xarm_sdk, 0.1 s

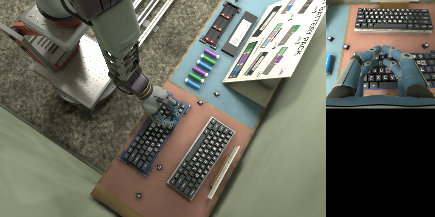R 705 -115 62, 70 -1 -71, 0 -100 2, 0, tips 18 -4 146, 18 9 146, -18 13 148, -18 -14 147. Camera 771 -305 926, -13 23 -97, 84 54 2
arm.set_servo_cartesian([705.1, -114.5, 61.8, 178.7, -44.8, 1.0])
arm.set_gripper_position(0)
arm.move_thumb(18.4, -4.3, 146.4)
arm.move_index(18.4, 9.0, 146.4)
arm.move_middle(-18.4, 12.7, 147.5)
arm.move_ring(-18.4, -13.7, 146.9)

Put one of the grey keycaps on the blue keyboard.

arm.set_servo_cartesian([704.9, -112.4, 56.8, 178.7, -44.8, 0.0])
arm.set_gripper_position(1)
arm.move_thumb(18.4, -2.2, 145.3)
arm.move_index(18.4, 6.1, 145.1)
arm.move_middle(-18.4, 7.4, 145.4)
arm.move_ring(-18.4, -8.6, 145.3)
